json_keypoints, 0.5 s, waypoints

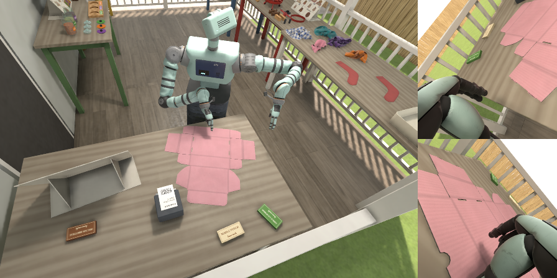R 386 45 850, 15 7 -99, 88 45 16, 60, tips 13 -11 103, 13 87 104, 5 36 62. L 385 408 957, 0 0 -100, -100 0 0, 81, tips 13 10 103, 18 -89 104, 3 -89 105. Base. Camera 1263 75 1839, -61 -2 -79, -12 99 7
{"right": {"points": [367.8, 36.3, 968.1, 350.6, 26.6, 843.2, 420.6, 62.5, 856.3], "thumb": [12.7, -10.5, 103.2], "index": [12.6, 87.2, 104.4], "middle": [5.1, 36.5, 62.3]}, "left": {"points": [385.4, 407.9, 1076.9, 334.6, 407.8, 957.1, 435.2, 407.7, 956.6], "thumb": [12.7, 10.3, 103.3], "index": [17.8, -89.0, 104.3], "middle": [3.4, -89.5, 105.3]}, "base": [0.0, 0.0, 0.000]}

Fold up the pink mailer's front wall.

{"right": {"points": [366.6, 29.6, 966.3, 342.1, 19.4, 842.7, 415.1, 50.8, 851.5], "thumb": [12.6, -10.3, 103.3], "index": [12.5, 89.0, 104.3], "middle": [5.0, 36.5, 62.2]}, "left": {"points": [385.5, 408.0, 1076.8, 334.6, 407.9, 957.0, 435.2, 407.8, 956.5]}, "base": [0.0, 0.1, 0.000]}
